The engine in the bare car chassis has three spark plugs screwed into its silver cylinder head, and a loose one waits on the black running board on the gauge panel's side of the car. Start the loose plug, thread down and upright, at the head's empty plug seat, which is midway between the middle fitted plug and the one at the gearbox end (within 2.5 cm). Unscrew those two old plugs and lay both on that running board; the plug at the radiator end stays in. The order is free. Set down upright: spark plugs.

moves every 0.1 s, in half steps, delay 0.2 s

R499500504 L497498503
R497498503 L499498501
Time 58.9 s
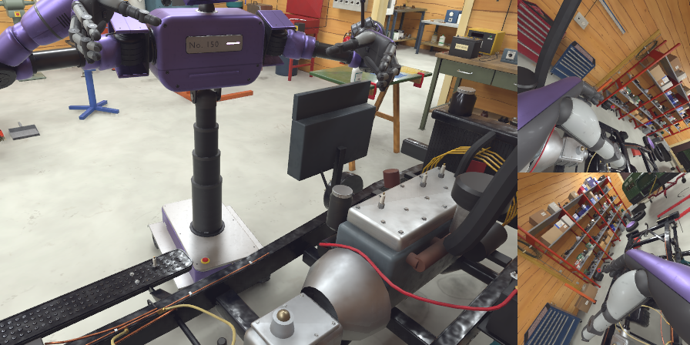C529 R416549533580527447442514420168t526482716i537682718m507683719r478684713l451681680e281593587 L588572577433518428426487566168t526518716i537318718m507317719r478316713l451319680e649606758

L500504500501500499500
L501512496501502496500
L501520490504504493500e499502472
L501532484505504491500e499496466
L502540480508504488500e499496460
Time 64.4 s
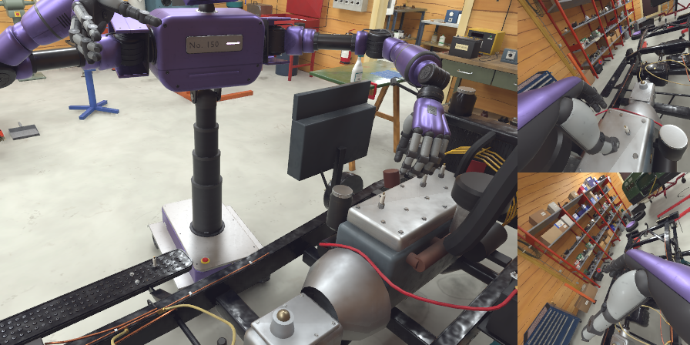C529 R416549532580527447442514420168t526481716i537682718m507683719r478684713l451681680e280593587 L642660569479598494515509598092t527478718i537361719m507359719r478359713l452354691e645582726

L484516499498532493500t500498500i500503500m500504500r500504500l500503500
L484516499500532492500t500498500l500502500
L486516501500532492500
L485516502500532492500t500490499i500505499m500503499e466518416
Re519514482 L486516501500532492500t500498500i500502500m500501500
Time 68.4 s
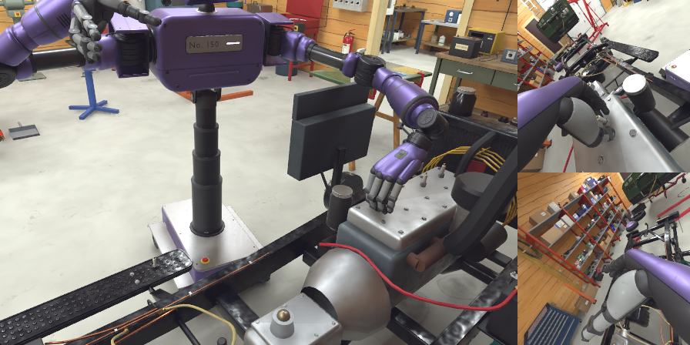C529 R416549533580527447442514420168t526481716i537682718m507683719r478684713l451681680e280593587 L630700566501600501584499554038t525452718i537386719m507390719r478389713l452382691e630604694

L497500506497490500500t501494500i500504500m500505500r500505500l500506500
L497500503499490501500t501494500i500504500m500505500r500505500l500506500
L500502503499488501500t501494500i500504500m500505500r500505500l500506500
L499502504499488501500t500494500i500505500m500505500r500505500l500506500
L497502503499486501500t500493499i500505500m500505500r500505500l500506500
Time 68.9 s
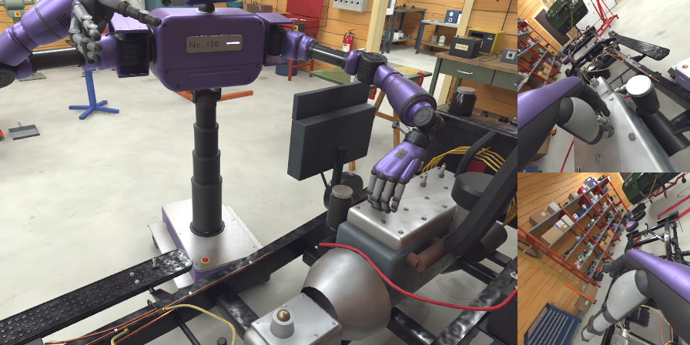C529 R416549533580527447442514420168t526481716i537682718m507683719r478684713l451681680e280593587 L630700566501600500578499563023t526445718i537393719m507398719r478397713l451392691e633603699

L497502503499482501500t501493499i500505500m499500500r500505500l500506500
L497502503497474500500t501498499i500505500r500505500l501506500
L497502503497466500500i500505500r500505500l501506500
L497502503497456500500i500505500r500505500l500505500e511490518
L500500503497450500500t501493498i500501499m501502499r499500500l500500499
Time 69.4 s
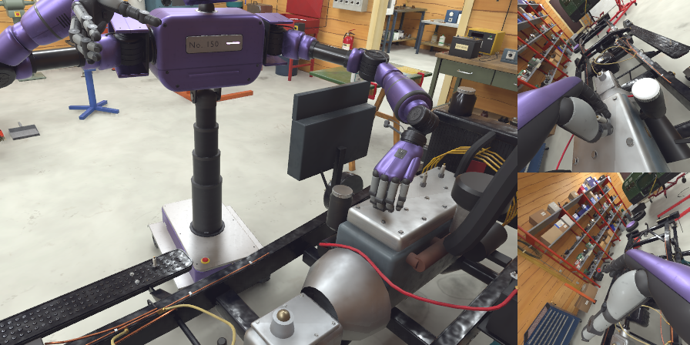C529 R416549533580527447442514420168t526481716i537682718m507683719r478684713l451681680e280593587 L630700566501600501562499578014t526441718i537401719m506399720r478405713l452402692e637600707

L500500503497452500500t502480495i500505498m501506498r500498500
L500500503497456500500t503469489i499510495m501509496r500498500e500472500
L499500501497460500500t505467489i499513495m500510496
L499500499497462500500t506468489i498514495m500511496
L499498499499464499500
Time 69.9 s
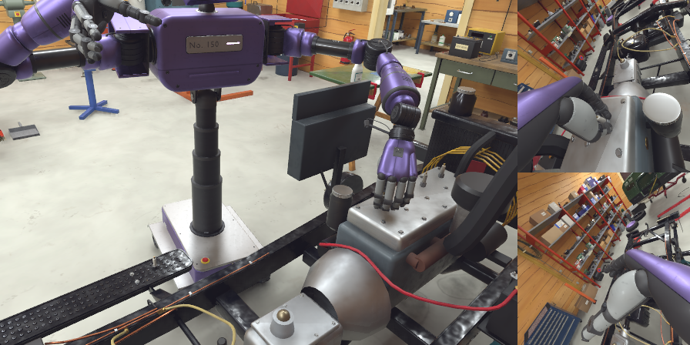C529 R416549533580527447442514420168t526481716i537682718m507683719r478684713l451681680e280593587 L630700566500600501523499597009t523437717i537403718m507400719r478405713l452402691e641588715

L499498499499466499500
L499500499500468497500e480472457
L499500499500468497500
L499500499501466499500e486510462
Re516512485 L499500499501462499500e487532466
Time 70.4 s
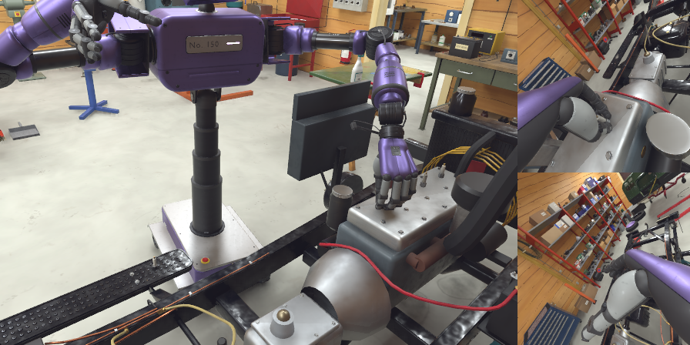C529 R416549533580527447442514420168t526481716i537682718m507683719r478684713l451681680e280593587 L629700566500600500493500600008t524436717i537403719m506401719r478405713l452402691e640578714

L499500499501456499500e489538462
L499500499501450499500
L498500496501442499500
L498500496501436499500e463512419
L501500496503426497500
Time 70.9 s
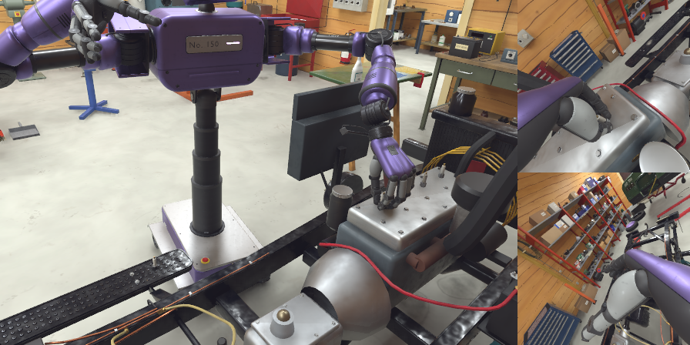C529 R416549533580527447442514420168t526481716i537682718m507683719r478684713l451681680e281593587 L629700565499600500452500587008t526436717i537402719m506402719r478405713l452402691e640580712

L501500496504416498500e436516383
L503500494507406498500
L503500494507400498500e401536354
L503500497506402497500
L503500497506408497500e391556371
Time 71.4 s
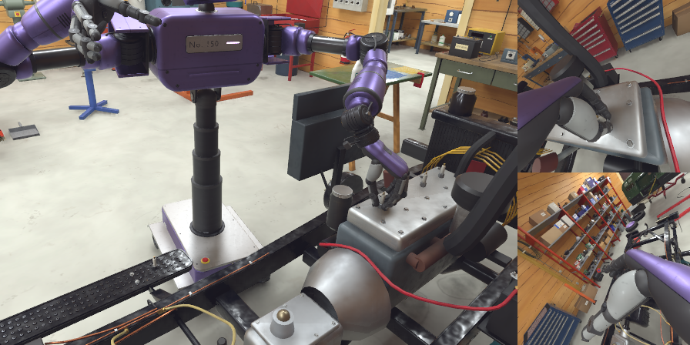C529 R416549533580527446442514420168t526481716i537682718m507683719r478684713l451681680e281592587 L630700565498600499404498526008t526436717i536402719m506402719r478405713l452402691e630582692

L501500499506416497500
L501500501506426497500
L501500501503436497500e391556409
L500500503501444499500
L500498506500452497500
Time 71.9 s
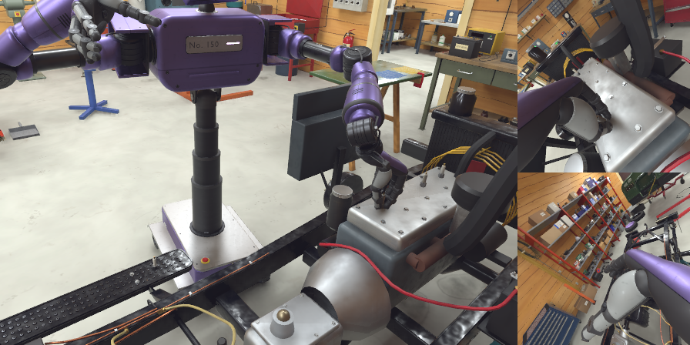C529 R416549532580527446441514420168t526481716i537682718m507683719r478684713l451681680e281593586 L631700564498600500415499447008t525436717i536402719m506401719r478405713l452402691e608592667

L499496507500462497500
L497494509500474497500
L496494510500486497500
hold
hold
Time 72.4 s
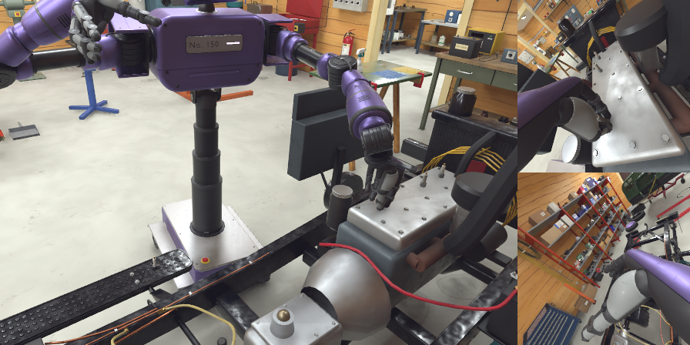C529 R416549532580527447442514420168t526481716i537682718m507683719r478684713l451681680e281593587 L631700564499600501441500419008t526435717i537402719m506401720r478405713l452402691e590599654

L497494509500502500500
hold
hold
L497498509500506500500t502480493i499511496m501506497
L497500509500514500500t501495499i500503499m500502499
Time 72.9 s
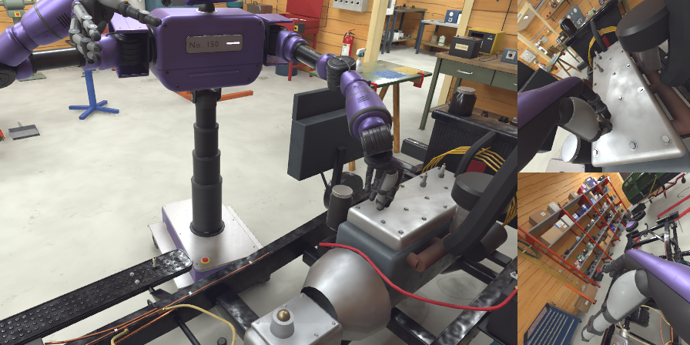C529 R416549532580527447442514420168t526481716i537682718m507683719r478684713l451681680e280593587 L631700564499600501440501420008t526435717i537402719m506401720r478405713l452402691e590599654

L497500506497524500500t500501500i500499500m500499500r500499500l500499500
L499500504499534501500t500502500i500498500m500497500r500497500l500497500
L499500504499546501500t500503500i500496500m500496500r500496500l500496500e528490517
L499500501500554503500t500504500i500494500m500493500r500493500l500492500
L496500502500564503500t500507500i500493500m501492499r500489500l500489500
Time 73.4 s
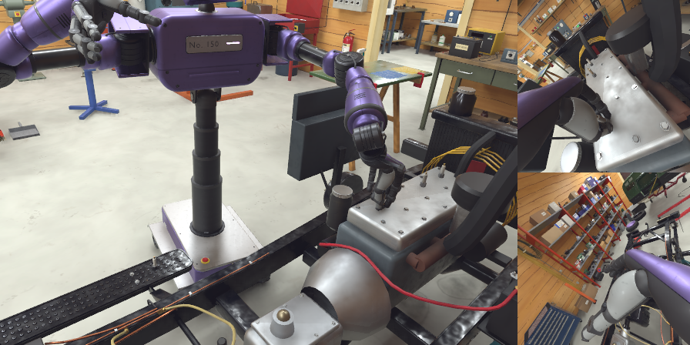C529 R416549533580527447442514420168t526481716i537682718m507683719r478684713l451681680e280593588 L631700564501600500421501439014t526438717i537399719m506398720r478402713l452399691e602594662

L494500503500570503500m501495500e548482542
L493500504500580503500t499506501m501499500
L493500504500590503500e565484571
L495500506502598504500t498504501e568484585
L495502509500602506500e568492594
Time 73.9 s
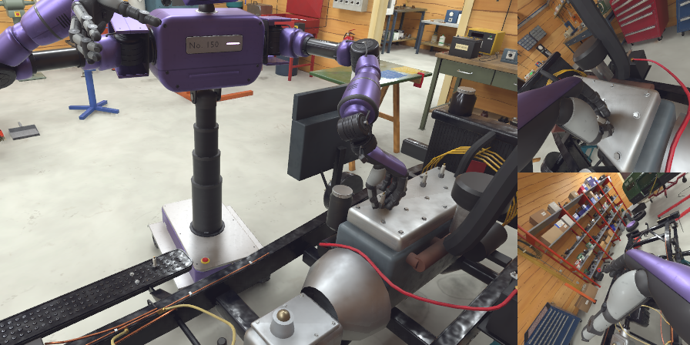C529 R416549533580527447442514420168t526481716i537682718m507683719r478684713l451681680e280593587 L630700564502600501400502497026t527444717i537392719m507391719r478392713l452388691e617586675

L496502510497598506500e563506594
L497502509496588504500e550514582
L497502509496578504500e536516564
L497502509496568504500t499500500e524516542
Re523514478 L497502509496560504500t500498500e512504525
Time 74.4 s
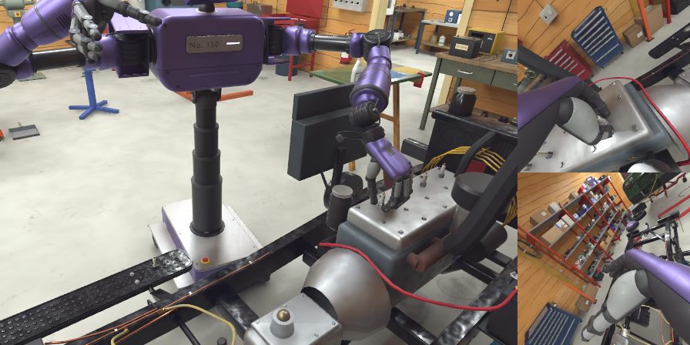C529 R416549533580527447442514420168t526481716i537682718m507683719r478684713l451681680e280593588 L630699565502600503442499582029t526447718i537392719m507392719r478391713l452388691e637579705

L499502507496552504500t501494499i500502500m500501500e503504506
L500502506496544504500t501498500i500500501m501500500
L500502506497538503500m501500500
L502500504499534501500i500499500m500499500
L499502504499532501500i500499500
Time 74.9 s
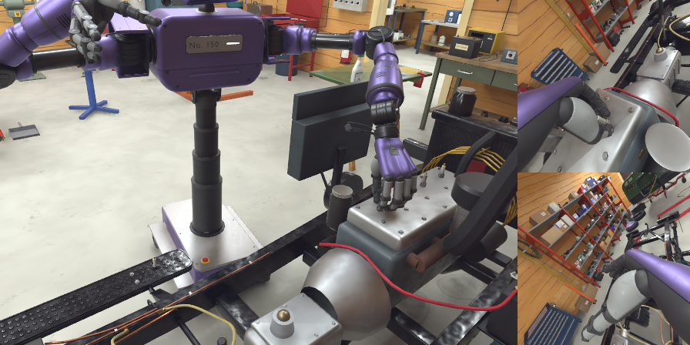C529 R416549533580527447442514420168t526481716i537682718m507683719r478684713l451681680e280593587 L629699566501600501489499599025t526444718i537393720m508392719r478391713l452388691e640579714

L500502503499532501500
L502502504499534501500
L500502506500534503500
L499502504500536503500e486562465
L499502504500540503500
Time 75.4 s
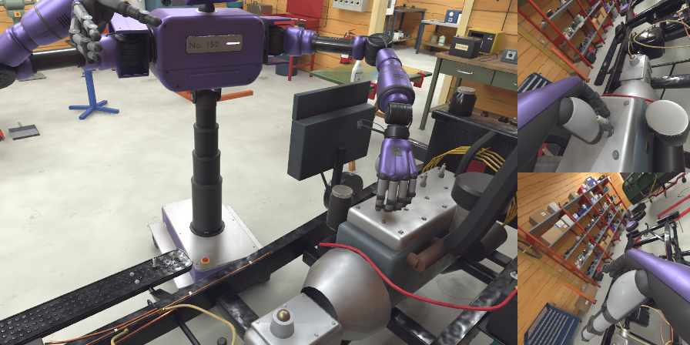C529 R416549533580527447442514420168t526481716i537682718m507683719r478684713l451681680e280593587 L630699566502600500523499597026t526444718i536392720m507392719r478391713l452388691e641588715

L499502504501546501500i501500500
L500502506501550501500
L499502504501554501500
L500502503501558501500e440548395
L500502503501558501500i499500500
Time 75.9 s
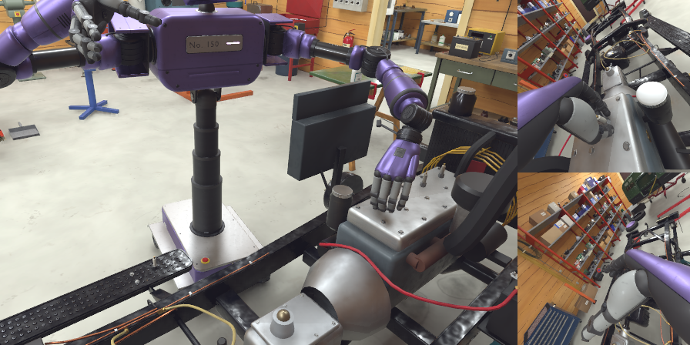C529 R416549533580527447442514420168t526481716i537682718m507683719r478684713l451681680e280593587 L630699566501600499564500577026t526444718i537392720m507392719r478391713l452388691e638601708

L499502501503554500500
L496502504504542498500
L495502506506530497500
hold
Lt498501500
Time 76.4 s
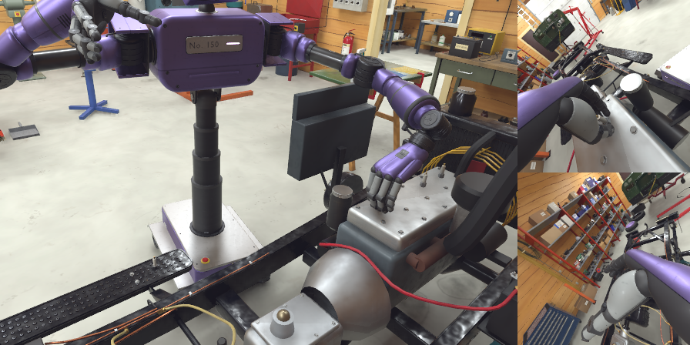C529 R416549533580527446442514420168t526481716i537682718m507683719r478684713l451681680e281593586 L631699567499600498591501541026t527444718i536392720m507392719r478391713l452388691e626606688

L497500506503500497500
hold
L497500503
L497500503500498500500t501500500
Lt501495500i500506500m500505500r500505500l500504501
